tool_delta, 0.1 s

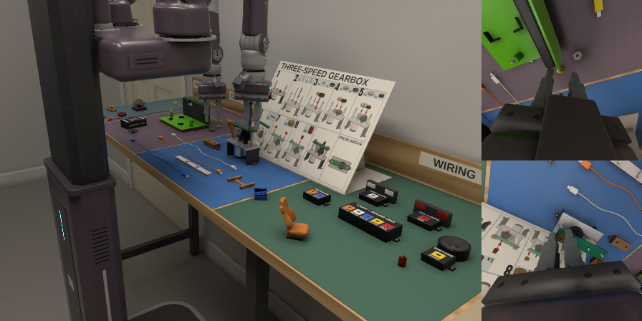R 36 347 1184, 0 100 0, -96 0 28, 14. L -96 415 1494, 1 100 1, 100 -1 10, 29. Base. Camera 464, 0 36 93, 100 -1 0

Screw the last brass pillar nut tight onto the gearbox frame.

R502500501500501550486 L500500500 B500500500
